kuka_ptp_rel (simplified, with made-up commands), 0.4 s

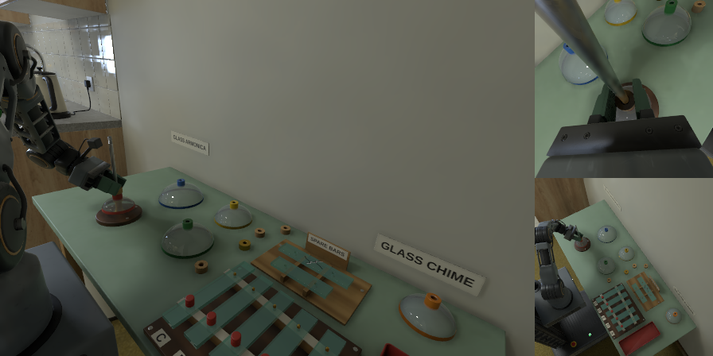R joints -67 44 97 -56 79 -36, 366 328 99, 62 -61 -50, -70 -71 -1, 28. Torso joints 449. Camera 84 -444 439, 73 58 -36, 64 -76 8

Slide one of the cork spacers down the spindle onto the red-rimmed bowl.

PTP_REL {A1 0.02, A2 -0.16, A3 0.24, A4 -0.03, A5 -0.07, A6 0.09}
GRIP(48.7)
